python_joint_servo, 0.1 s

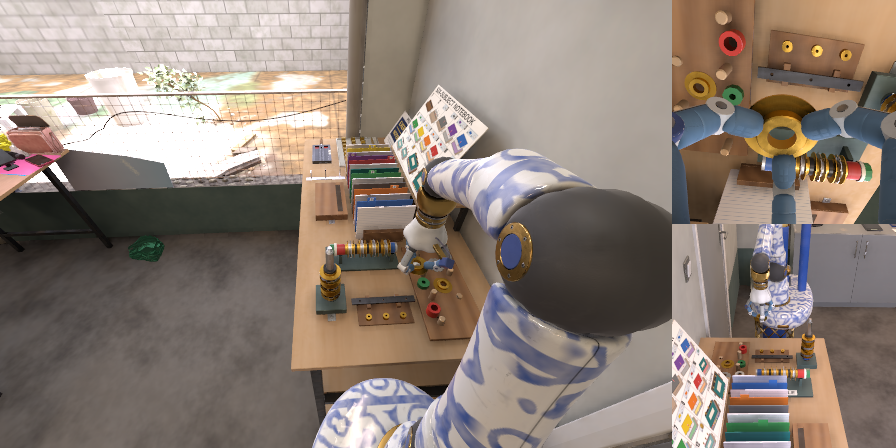R joints 27 7 17 113 -2 60 -77, 429 -70 215, 0 0 -100, 37 93 0, 30, tips 0 -25 131, 19 11 131, -19 11 131. Torso joints 504. Base. Camera 23 147 735, 73 -4 -68, -5 -100 0
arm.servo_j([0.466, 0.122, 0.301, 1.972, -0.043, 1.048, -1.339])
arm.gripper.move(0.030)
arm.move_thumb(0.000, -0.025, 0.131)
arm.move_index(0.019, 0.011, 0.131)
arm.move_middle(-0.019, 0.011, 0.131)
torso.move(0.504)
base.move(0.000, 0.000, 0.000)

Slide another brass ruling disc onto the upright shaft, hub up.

arm.servo_j([0.377, 0.120, 0.354, 1.911, -0.039, 1.120, -1.195])
arm.gripper.move(0.015)
arm.move_thumb(0.000, -0.018, 0.128)
arm.move_index(0.009, 0.006, 0.125)
arm.move_middle(-0.010, 0.006, 0.126)
